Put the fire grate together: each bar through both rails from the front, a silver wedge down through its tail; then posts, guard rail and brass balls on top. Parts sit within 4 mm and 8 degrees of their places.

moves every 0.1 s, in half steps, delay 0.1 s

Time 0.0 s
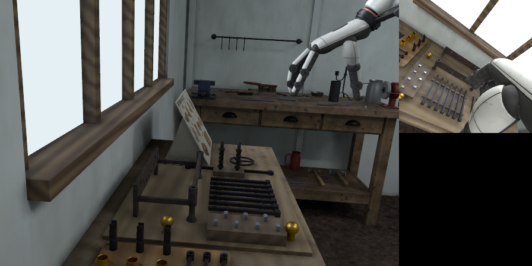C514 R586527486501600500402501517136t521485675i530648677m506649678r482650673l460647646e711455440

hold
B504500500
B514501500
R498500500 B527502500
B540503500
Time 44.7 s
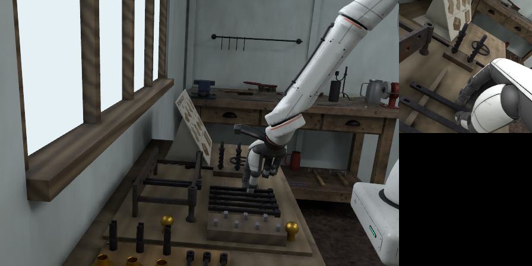C514 R546608511486599501507499600007t521551676i534579678m509580678r486557593l470555585e612459460

Ri498492497m499491496r500500496l501501496
R500498500i498491497r500500496l501501496
Rr500500496l501501496
Rr499501496
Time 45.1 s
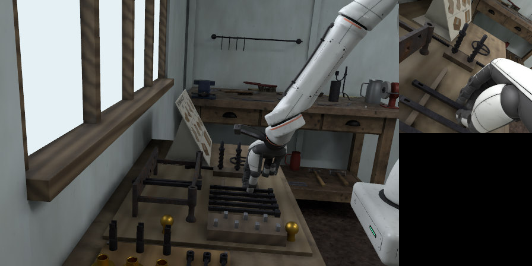C514 R546608511486599501507499600005t521554676i533580678m508579677r486557588l470557579e612459460

Rm500491496r499501496l500501497
R502496500
R500484500r500501496l500501497
R500470496
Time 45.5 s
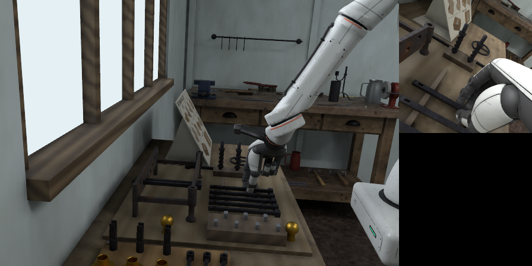C514 R546607511486599501507499600005t522554676i533580678m509579677r486558583l470558575e612459460

R490462483t501517494r500501497l500501497
R481462468502498500500
R472472461502496500500r499502499l500501499
R468482461
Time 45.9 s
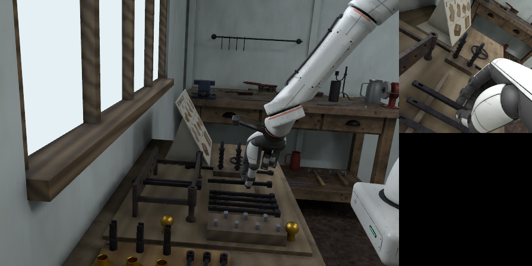C514 R543600506486599503506498600005t521554676i533580678m509579677r486559580l469559572e617457457

R471490475500498500500
R475496491
R486498501
hold
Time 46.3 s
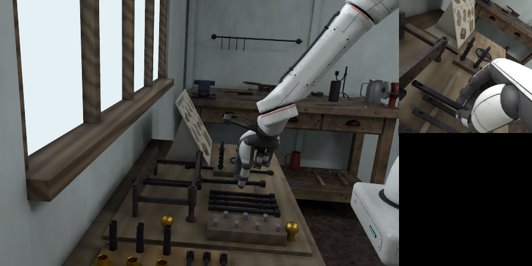C514 R537598502487599503505498600005t521554676i533580678m509579677r485560580l469559572e615458456

R502498500
hold
R502498500
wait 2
R500500500502502502500
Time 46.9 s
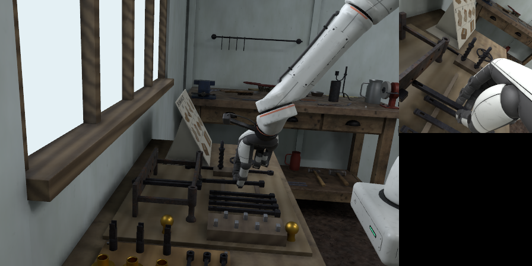C514 R537598502486599503505498600005t521554676i533580678m509579677r485560580l469559572e615458456

R498500500
R496500500502500502500
R494498501
R494498501
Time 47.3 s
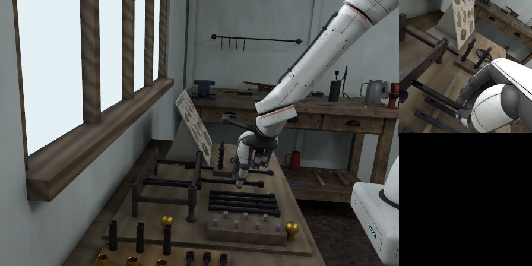C514 R536599502485599504505497600005t521554676i533580678m509579677r485560580l469559572e614458456

R496498500
hold
hold
R504496500
R508496499
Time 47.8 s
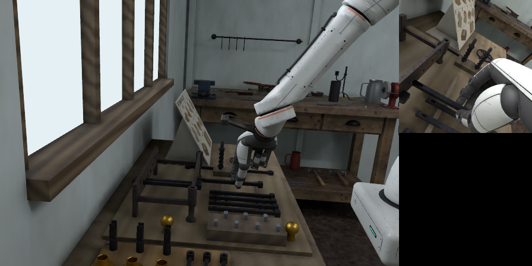C514 R535599502485599504506497600005t521554676i533580678m509579677r485560580l469559572e613458456

R508498499
hold
R502498500
hold
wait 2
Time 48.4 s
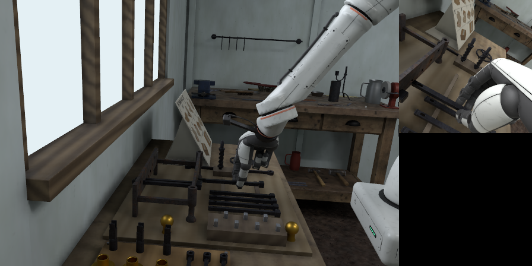C514 R536599502485599504505497600005t521554676i533580678m509579677r485560580l469559572e614458456

hold
R498498500
R496498500
R494498501502500500500
R494498501
hold
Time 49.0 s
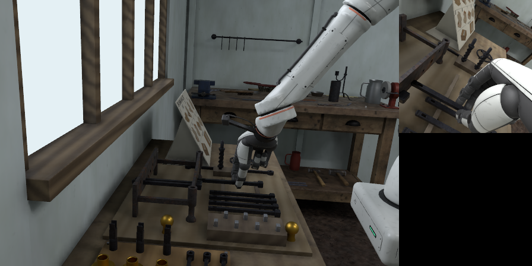C514 R535599502485599505505496600005t521554676i533580678m509579677r485560580l469559572e613458456

hold
R502496500
hold
hold
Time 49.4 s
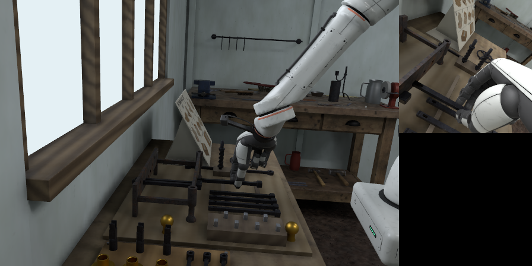C514 R535598502485599505505496600005t521554676i533580678m509579677r485560580l469559572e613458456

hold
R482498502
R462498504
R444498504
R436498505t501516495i499490497r500501499
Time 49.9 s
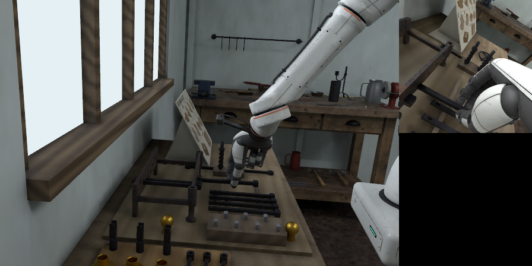C514 R531598502485599505505496600005t521554676i533580678m509579677r485560580l469559572e610459456

R432498505
R434498505500500502500
R446498504
R460498502t501513496i499494497m499493497
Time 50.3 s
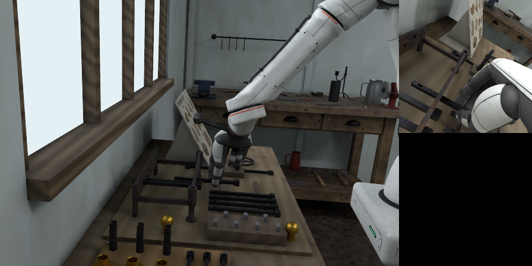C514 R516599503486599505506496600005t521553676i534579678m509579677r486561579l469559572e600463457

R482498502t500504499i500498499m500498499
Rt500499500i500501500m500501500
Rt500499500i500501500m500501500
Rt500498500i500502500m500502500
